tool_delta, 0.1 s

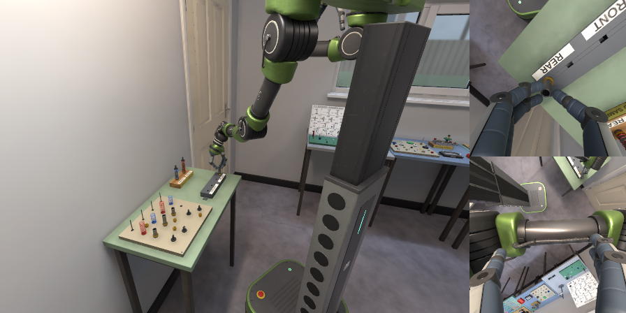R 401 -104 1110, 0 100 0, -63 0 78, 126, tips 0 -75 146, 12 74 147, -12 74 147. L -85 625 1167, 9 99 7, -89 11 -45, 14, tips 0 16 145, 12 -15 146, -12 -14 146. Base. Camera 1537, 1 43 90, 100 -2 0

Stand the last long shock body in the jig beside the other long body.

R500500500500500500500 L505504461500500500502t500500500i500498500m500498500 B500500500
